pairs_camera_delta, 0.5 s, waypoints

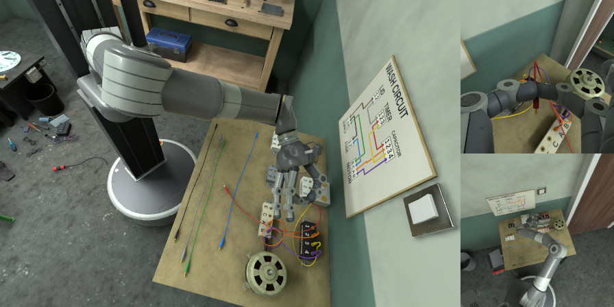R 225 136 597, 30 95 -6, -89 25 -37, 0, tips 0 -11 158, 30 95 176, 0 7 161, -30 96 176. Base. Camera 760, 11 -53 -84

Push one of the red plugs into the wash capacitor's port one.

position x=+77 y=+82 z=+58 rotation rx=-6.8 ry=-0.9 rz=-9.8 thumb thumb_x=+0 thumb_y=+11 thumb_z=-7 index index_x=+0 index_y=+0 index_z=+0 middle middle_x=+0 middle_y=-19 middle_z=-13 ring ring_x=+0 ring_y=+0 ring_z=+0
